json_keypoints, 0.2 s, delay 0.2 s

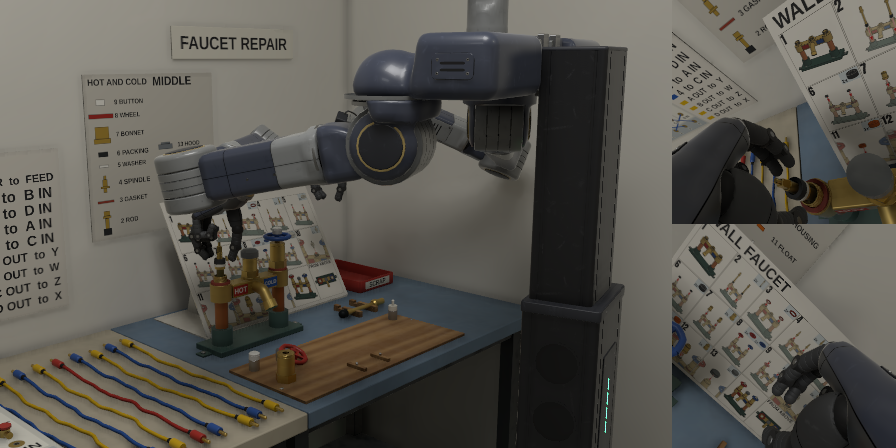R 490 -303 1092, 0 0 -100, 100 -5 0, 30, tips 15 24 124, 24 69 126, 6 69 125, -10 40 66, -21 39 60. L 558 -6 1015, 0 0 -100, -99 -12 0, 38, tips 15 -20 124, 24 -74 125, 6 -74 125, -10 -40 66, -22 -39 60. Base. Camera -394 1158 1380, 50 -84 -20, -86 -51 0
{"right": {"points": [490.3, -302.9, 1212.5, 465.6, -301.4, 1092.5, 515.2, -303.8, 1092.5], "thumb": [15.0, 24.1, 124.4], "index": [23.6, 68.8, 125.7], "middle": [6.0, 68.9, 125.4], "ring": [-9.7, 40.3, 66.3], "little": [-21.4, 38.9, 59.7]}, "left": {"points": [557.9, -6.6, 1135.2, 528.9, -10.0, 1015.3, 586.7, -2.8, 1015.2], "thumb": [15.1, -20.3, 124.1], "index": [24.2, -73.7, 125.4], "middle": [6.2, -73.5, 125.4], "ring": [-9.8, -40.3, 65.7], "little": [-21.7, -39.3, 59.5]}, "base": [0.0, 0.0, 0.000]}

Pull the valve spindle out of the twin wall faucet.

{"right": {"points": [491.0, -303.4, 1212.2, 466.0, -301.8, 1092.2, 515.9, -304.3, 1092.2], "thumb": [15.2, 23.9, 124.4], "index": [23.3, 69.0, 125.6], "middle": [6.5, 69.3, 125.3], "ring": [-9.8, 40.6, 66.3], "little": [-20.4, 38.9, 59.7]}, "left": {"points": [557.4, -6.8, 1112.5, 528.7, -10.3, 992.4, 586.6, -3.1, 992.6], "thumb": [15.2, -20.6, 124.1], "index": [24.3, -73.6, 125.3], "middle": [6.2, -73.9, 125.3], "ring": [-9.9, -40.7, 65.2], "little": [-21.2, -39.3, 58.9]}, "base": [0.1, 0.0, 0.000]}
